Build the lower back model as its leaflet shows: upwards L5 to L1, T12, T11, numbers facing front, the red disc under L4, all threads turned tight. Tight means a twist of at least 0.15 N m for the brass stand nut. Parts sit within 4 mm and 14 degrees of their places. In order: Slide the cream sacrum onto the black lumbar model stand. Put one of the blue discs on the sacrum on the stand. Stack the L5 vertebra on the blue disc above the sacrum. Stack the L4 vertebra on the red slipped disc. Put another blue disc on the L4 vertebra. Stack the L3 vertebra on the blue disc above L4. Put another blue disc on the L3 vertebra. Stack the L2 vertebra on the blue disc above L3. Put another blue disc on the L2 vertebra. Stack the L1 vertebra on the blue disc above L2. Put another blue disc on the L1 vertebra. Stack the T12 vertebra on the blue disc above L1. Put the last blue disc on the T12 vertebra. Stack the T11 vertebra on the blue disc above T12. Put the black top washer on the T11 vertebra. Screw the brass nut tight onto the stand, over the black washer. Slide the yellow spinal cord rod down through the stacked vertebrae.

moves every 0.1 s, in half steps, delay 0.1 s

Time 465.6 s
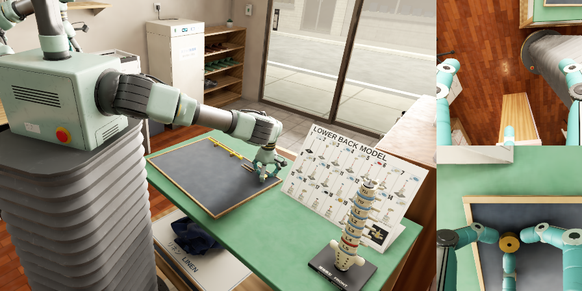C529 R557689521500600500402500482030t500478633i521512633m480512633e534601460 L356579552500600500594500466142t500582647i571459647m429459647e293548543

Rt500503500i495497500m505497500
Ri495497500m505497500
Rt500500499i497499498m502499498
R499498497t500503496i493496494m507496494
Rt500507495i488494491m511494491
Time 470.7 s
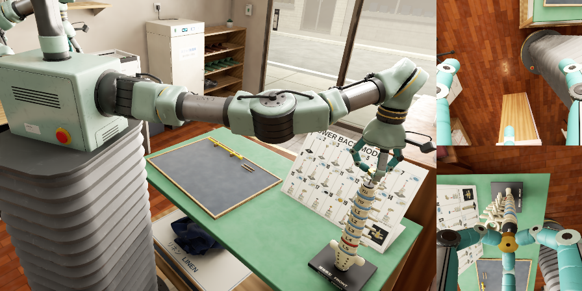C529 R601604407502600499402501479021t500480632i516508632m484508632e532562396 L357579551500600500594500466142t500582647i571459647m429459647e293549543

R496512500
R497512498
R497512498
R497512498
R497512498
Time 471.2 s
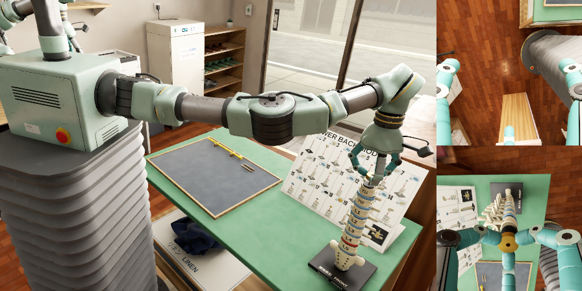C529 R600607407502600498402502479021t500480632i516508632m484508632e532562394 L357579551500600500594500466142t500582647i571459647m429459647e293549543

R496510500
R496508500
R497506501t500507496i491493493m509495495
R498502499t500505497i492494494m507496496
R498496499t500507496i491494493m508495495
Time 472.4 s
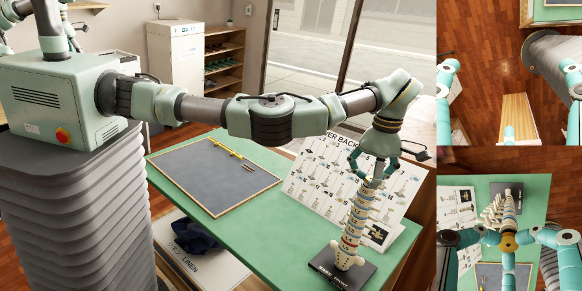C529 R600609407502600498402502479021t500480632i516508632m484508632e531563394 L357579551500600500594500466142t500582647i571459647m429459647e293549543

R499496502500628500500i489493492
R499496502498650499500t500508495
R500496500498660499500
R500496500500664500500
R500496500500666500500
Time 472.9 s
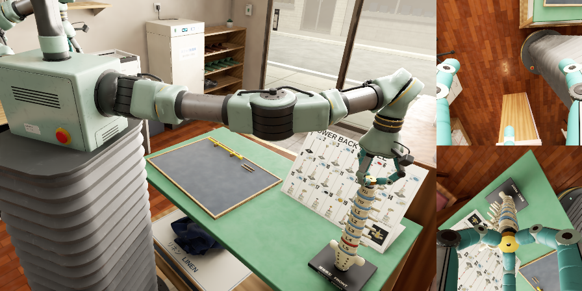C529 R600609407500600497414502550021t500480632i517508632m485508632e532560396 L357579551500600500594500466142t500582647i571459647m429459647e293549543

R501496498500666500500
R501498498500666500500
R499498497500666500500
R499498497500666500500e506496513
R499498497500666500500
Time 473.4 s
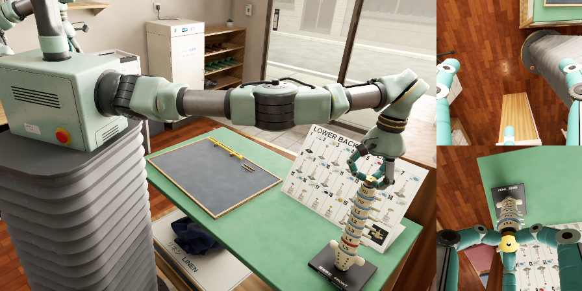C529 R601609407497600498504502600021t500480632i517507632m485508632e533557399 L356579551500600500594500466142t500582647i571459647m429459647e293549543

R499498497500666500500
R498498496500666500500
R498498496500666500500i487495492m508493494
R498498496500666500500
R496498495500666500500
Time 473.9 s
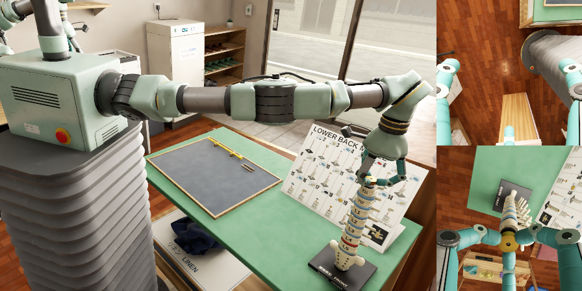C529 R601609407497600501591502542021t500480632i517507632m485508632e533555400 L356579551500600500594500466142t500582647i571459647m429459647e293549543

R496498495500666500500
R495498497500666500500
R495498497500666500500
R495498497501666498500
R494498499501666498500
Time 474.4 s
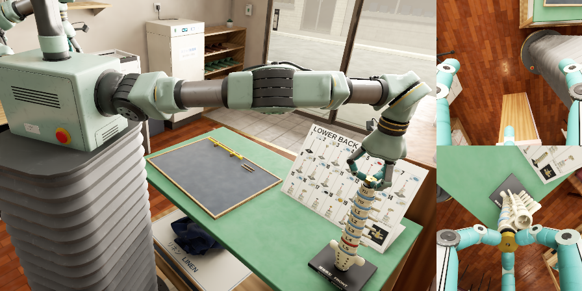C529 R601609406500600503579502439021t500480632i516508632m484507632e531548399 L357579551500600500594500466142t500582647i571459647m429459647e293549543

R494498499500662500500
R496498500500656500500
R494498501500652500500i489493492m510494494e497480508
R494498501500646500500e496490502
R496498502501612498500
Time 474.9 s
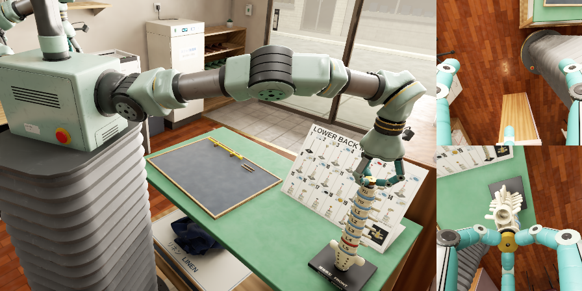C529 R600609406503600501486502401021t500480632i516508632m484507632e529540400 L357579551500600500594500466142t500582647i571459647m429459647e293549543

R497498501501570498500
hold
hold
hold
hold
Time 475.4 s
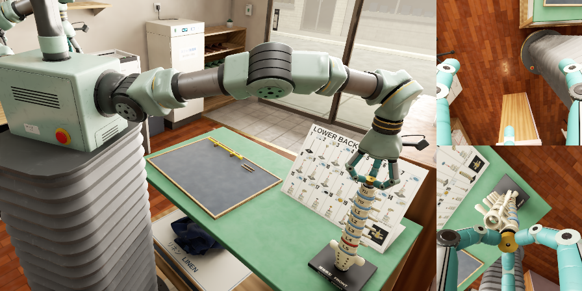C529 R600609406504600500441502420021t500480632i516508632m484508632e529540400 L356579551500600500594500466142t500582647i571459647m429459647e293549543

Rt500507496i490494493m508495495
Rt500503498i496497497m504498498
Rt500499500i501500500m499500500
Rt500498500i502501500m498501500
Rt500497500i502501500m497501500
Rt500496500i503502500m497502500
R497496498t500497500
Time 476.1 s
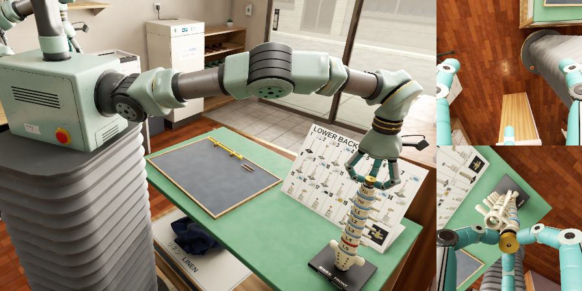C529 R600610407504600500441502420026t500477632i518509632m482509632e529540400 L357579551500600500594500466142t500582647i571459647m429459647e293549543

Rt500499500i502501500m498501500
Ri502502500m498502500
Rt500500501
R497496498500498500500i501502500
R497498498500466500500
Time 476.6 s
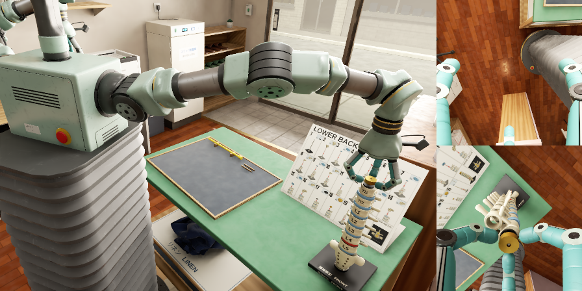C529 R600610407504600500441502420033t500475632i521511632m479512632e529539400 L356579551500600500594500466142t500582647i571459647m429459647e293549543

R498498499500426500500
R498498499500390500500e504544474
R498496499500370500500
R497498498500358500500
R497498498499350502500
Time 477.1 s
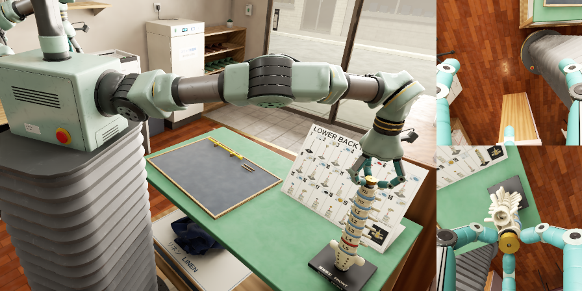C529 R600610407503600502491502400033t500475633i522512632m479512632e529544397 L357579551500600500594500466142t500582647i571459647m429459647e293549543

R498498499499344502500
R498496499498340499500
R497498501500338500500
R497498498500338500500
R497498498500338500500
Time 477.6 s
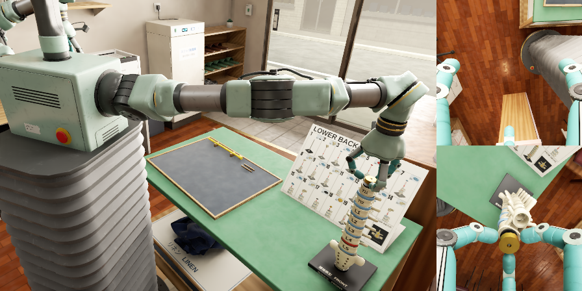C529 R601610407500600503581502441033t500475633i522512632m479512632e530552395 L357579552500600500594500466142t500582647i571459647m429459647e293549543

R497498498498338499500
R497498501498338499500
R497498501498338499500
R497498501500338500500
R498498499500338500500
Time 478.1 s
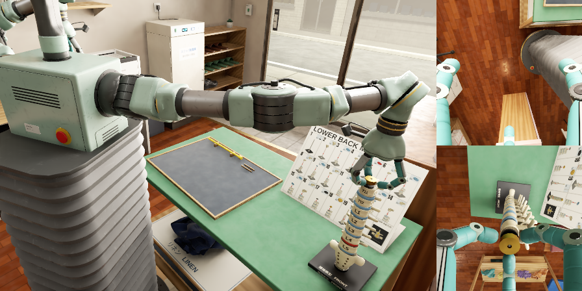C529 R601610407498600501591501542033t500475633i522512632m479512632e532557397 L357579551500600500594500466142t500582647i571459647m429459647e293549543

R497496498501336498500
R497496498501336498500
R496496500501336498500e499522497
R496498500501338498500
R497498501500338500500
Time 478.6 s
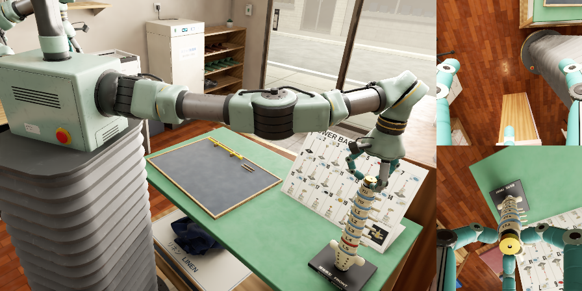C529 R601610406499600499506501600033t500475633i522512632m479512632e532561396 L357579551500600500594500466142t500582647i571459647m429459647e293549543

R497498501500338500500
R498496499500338500500
R497498498501338498500
R497496498501336498500
R497498498501336498500
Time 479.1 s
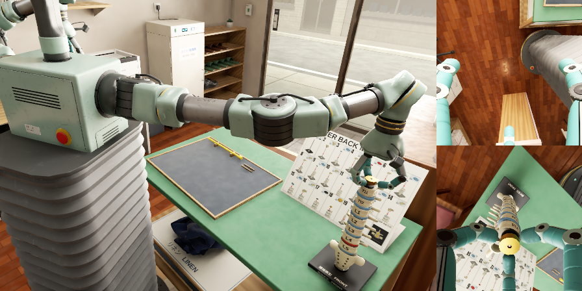C529 R601610407500600499416500554033t500475633i522512632m479512632e533564396 L357579552500600500594500466142t500582647i571459647m429459647e293549543

R497496498501336498500
R497498498500338500500
R497498498500340500500e505518508 Le501500503
R498498499500346500500
R497496501502374501500
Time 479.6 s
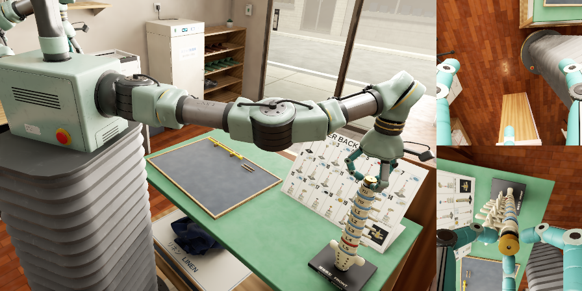C529 R601610407501600500412500452033t500475633i522512632m479512632e532566395 L357579551500600500594500466142t500582647i571459647m429459647e293549543

R498496499500418500500
hold
hold
hold
hold
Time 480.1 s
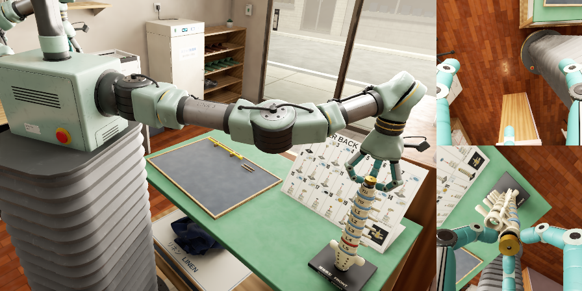C529 R601610407500600500443500418033t500475633i522512632m479512632e533568396 L357579551500600500594500466142t500582647i571459647m429459647e293549543

hold
Rt500506500i496498500m504498500
hold
Ri496498500
Rt500503500i496498500m504498500
Rt500503500i496498500m500501500
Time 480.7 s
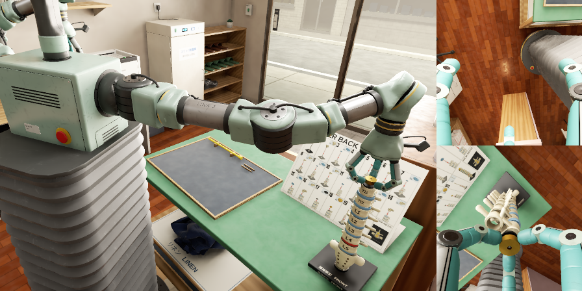C529 R601610407500600500443500418025t500481633i518510632m482510632e533568396 L357579551500600500594500466142t500582647i571459647m429459647e293549543

Rt500499500i500499500m501500500
Rt500502498i496497497m505497497
Rt500505496i492495494m509494494
R496498500500522500500m509494494
R496496500500562500500
R496496500500604500500
R498496499500636500500m508496496
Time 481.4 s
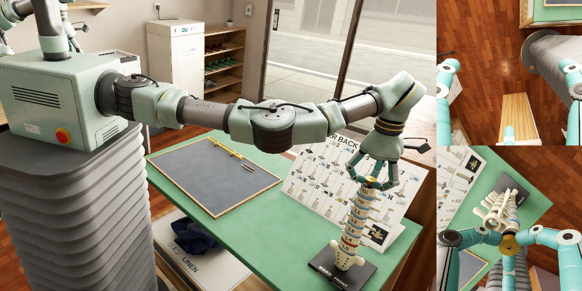C529 R601610407500600500431500428021t500482632i516509632m483509632e533568396 L357579551500600500594500466142t500582647i571459647m429459647e293549543

R498496499500652500500
R498496499500658500500t500505497i491496495m508495495e500492504
R497496498500662500500t500506497i490495494m510493494
R497496498501662498500t500507496i488495493m511492493
R497496498500664500500
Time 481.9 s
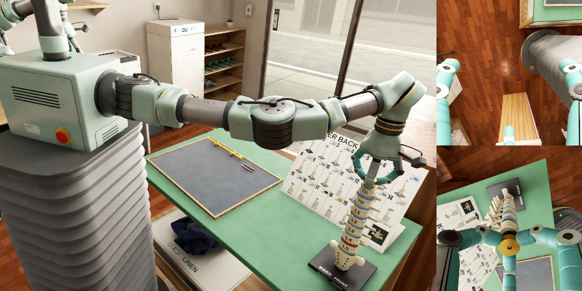C529 R601610407500600500402500518021t500482632i516509632m484510632e533566396 L356579551500600500594500466142t500582647i571459647m429459647e293549543

R497496498500662500500m510493493
R498496499500664500500
R498496499500662500500e503490507
R498496499500664500500
R497496501500662500500
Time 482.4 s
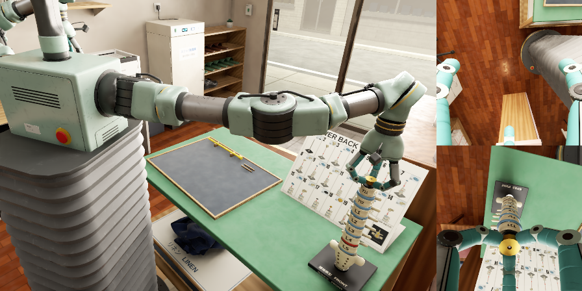C529 R601610407500600499469501595020t500482632i516509632m484509632e532562396 L357579551500600500594500466142t500582647i571459647m429459647e293549543

R496496500500664500500
R497496498500662500500
R497496498500664500500
R498496499500662500500
R498496499500664500500e497484505
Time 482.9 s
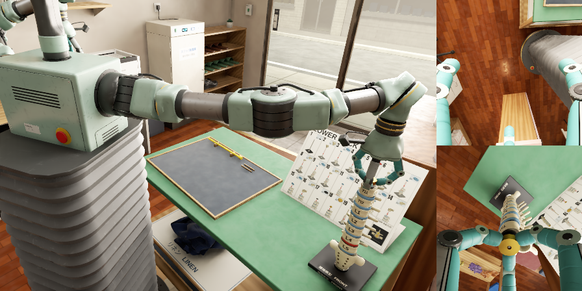C529 R601611407499600500568501573020t500482632i516509632m484509632e532559396 L357579551500600500594500466142t500582647i571459647m429459647e293549543

R498496499500662500500
R497496498500664500500
R497498498500664500500
R497498498500664500500
R497496498500662500500
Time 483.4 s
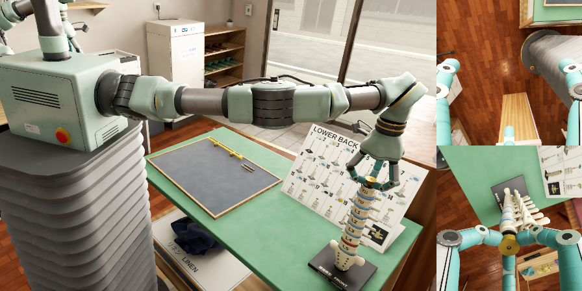C529 R601611407499600500597501475020t500482632i516508632m484509632e532555396 L357579551500600500594500466142t500582647i571459647m429459647e293549543

R497496498500662500500
R498496499500662500500
R498496499500664500500
R498498499498664499500
R497498498498660499500
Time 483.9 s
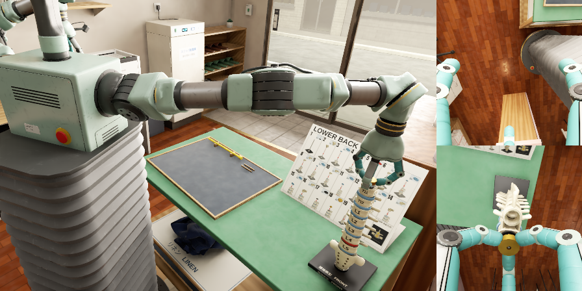C529 R601611407499600501524501403020t500482632i515509631m483509632e531550398 L357579551500600500594500466142t500582647i571459647m429459647e293549543

R497496498498654499500
R497496498501626498500
R498496499501582498500
hold
Rt500504498i493496496m507495496
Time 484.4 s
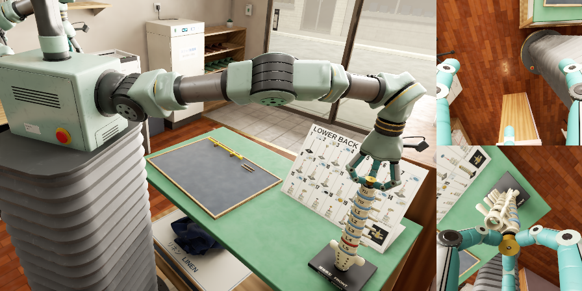C529 R601611407501600500444500417020t500482632i515509631m483509632e531544400 L357579552500600500594500466142t500582647i571459647m429459647e293549543

Rt500505497m508495495
Ri492495495m509494494
Rt500507496i490495493m511494493
Rt500503498i495497497m506497497
Rt500499500i499500500m501500500
Rt500498500i501501500m499500500
R497498498t500497500i502501500m498501500
Rt500496500i503502500m497501500
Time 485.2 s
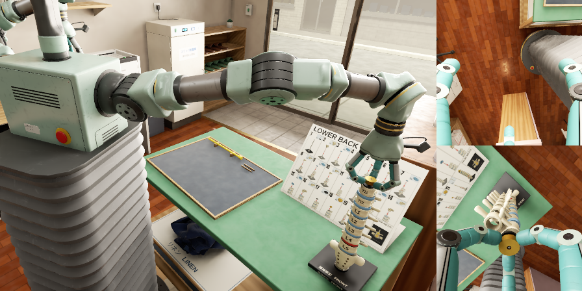C529 R601610407501600500440501420024t500480632i517510632m482510633e531544400 L357579551500600500594500466142t500582647i571459647m429459647e293549543

Rt500496500i504502500m497502500
hold
hold
R496496500
Ri501501500
R496496500500478500500
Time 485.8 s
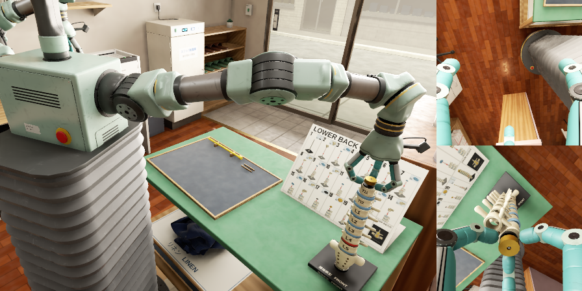C529 R601611407501600500441501420032t500476632i521512632m478512633e530544400 L357579551500600500594500466142t500582647i571459647m429459647e293549543

R497496498500440500500
R497498498500398500500
R498498499500368500500
R498496499500350500500
R498496499500342500500
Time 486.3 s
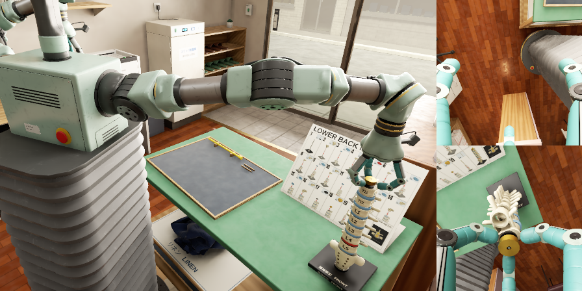C529 R601611407500600500487500401033t500476632i521513632m478512633e530546399 L357579551500600500594500466142t500582647i571459647m429459647e293549543

R496496500500340500500
R496496500500340500500
R496496500500340500500
R496498500500340500500
R497498498500340500500
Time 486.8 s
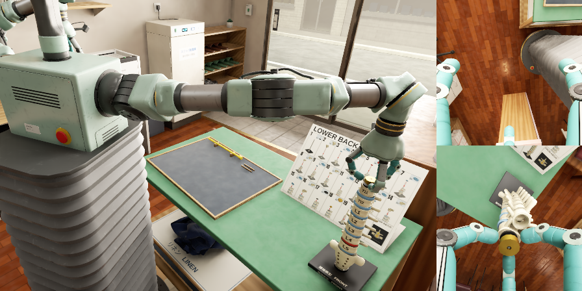C529 R601611407500600501579501439033t500476632i521513632m478512633e531552397 L357579551500600500594500466142t500582647i571459647m429459647e293549543

R497498498500340500500
R498498499500338500500
R498496499500338500500e503532502
R497496498500338500500
R497496498500340500500
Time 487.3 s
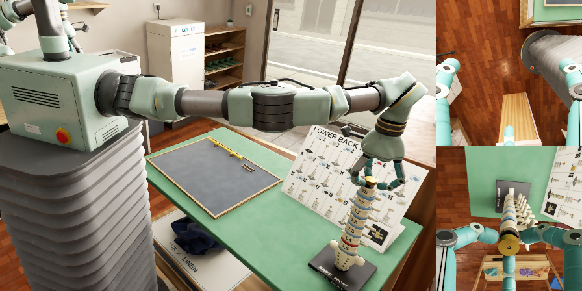C529 R601611407499600500592501540033t500476632i521513632m478512633e532557396 L357579551500600500594500466142t500582647i571459647m429459647e293549543

R497496498500340500500
R497496498500340500500
R496496500500340500500
R497498501500338500500
R497498501500338500500
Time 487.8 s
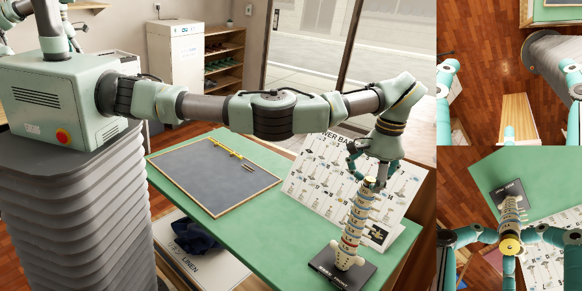C529 R601611406499600499511501599033t500476632i521513632m478512633e532561396 L357579551500600500594500466142t500582647i571459647m429459647e293549543

R497498501500338500500
R497496498501340498500
R497496498501340498500e501520498
R497496498501340498500
R497496498500338500500
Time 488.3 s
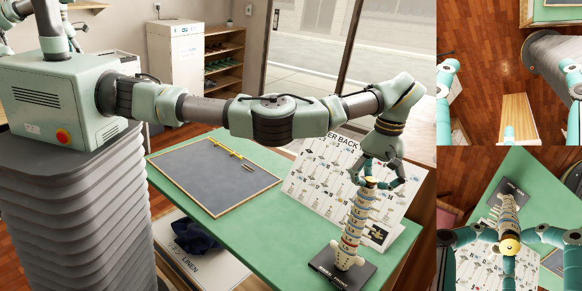C529 R601611407500600500419500558033t500476632i521513632m478512633e532564395 L357579552500600500594500466142t500582647i571459647m429459647e293549543

R496496500500338500500
R497496498500340500500
R497496498500342500500
R498496499501348498500
R497496498500376500500
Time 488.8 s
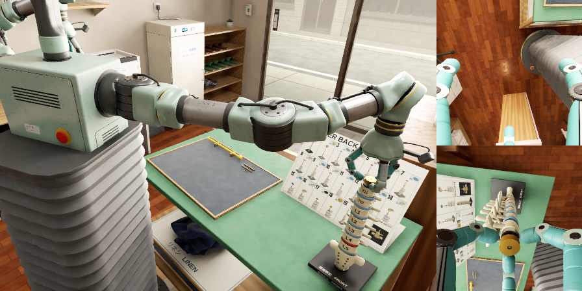C529 R601611407500600500409500458033t500476632i521513632m478512633e533566396 L357579552500600500594500466142t500582647i571459647m429459647e293549543

R498496499501420498500
hold
R497498498500484500500
hold
hold
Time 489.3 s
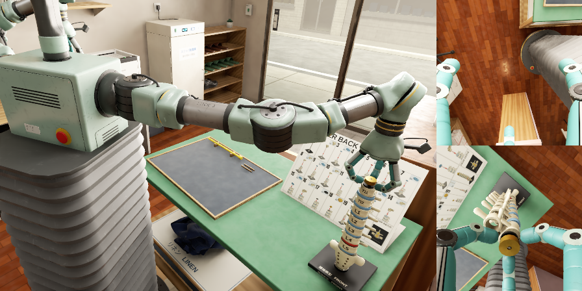C529 R601611407500600500437501423033t500476632i521513632m478512633e533567396 L357579551500600500594500466142t500582647i571459647m429459647e293549543

hold
R497496501
Rt500505500i496498500m505498500
hold
Ri496498500
Rt500503501i496497500m504497500
Rm500500499
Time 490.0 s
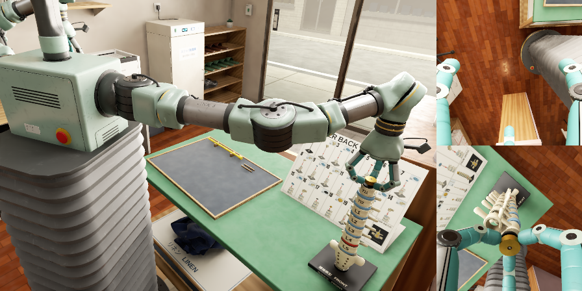C529 R601611407500600500437500422025t500480632i518511632m482510633e533567396 L357579551500600500594500466142t500582647i571459647m429459647e293549543

Rt500500501i501500500m500500499
Rt500501498i496498497m506497497
Rt500504496i492495495m510494495
R497496498500522500500i492496495m509495495
R497496498500562500500t500505497i492495495m509495495e497502501
R497496498500604500500i491495495m510495494
R497496498498634499500i492496495m509496495
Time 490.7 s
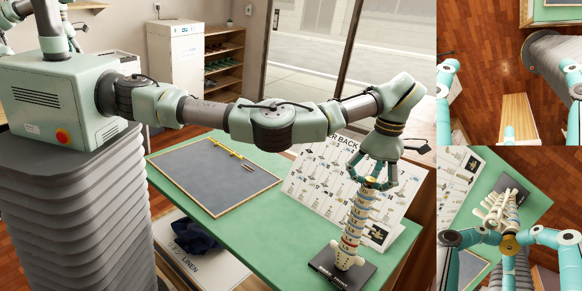C529 R601611407500600500430500428021t500482632i516509632m484509632e533567396 L357579551500600500594500466142t500582647i571459647m429459647e293549543

R498496499498650499500i491496494m509495494
R498496499498656499500t500506496i489495493m510494493
R497496498501660498500t500507495i488495492m511493492
R497496498501660498500e500492500
R497496498500662500500t500507496m511494493
